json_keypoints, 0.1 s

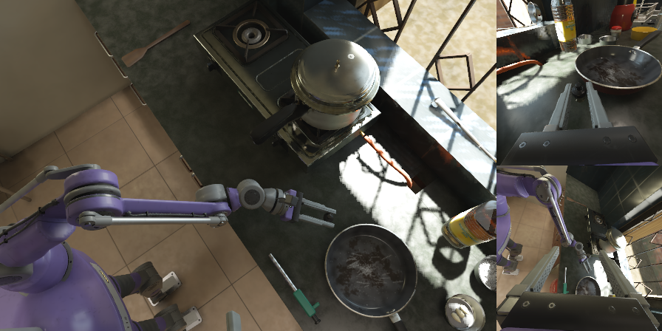R 338 -252 538, 33 74 -58, 91 -9 41, 80. L 687 -184 67, 62 -70 -36, -75 -67 0, 27. Camera 440 -264 1033, 15 33 -93, 82 -57 -8
{"right": {"points": [297.8, -341.4, 608.1, 292.3, -248.1, 517.7, 383.1, -256.6, 558.8]}, "left": {"points": [612.0, -100.3, 109.6, 669.2, -199.6, 66.8, 704.3, -168.1, 66.8]}}

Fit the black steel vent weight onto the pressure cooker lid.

{"right": {"points": [300.5, -341.4, 608.7, 295.1, -248.1, 518.3, 385.9, -256.7, 559.3]}, "left": {"points": [614.4, -99.8, 109.8, 681.6, -190.1, 67.1, 696.8, -176.5, 67.1]}}
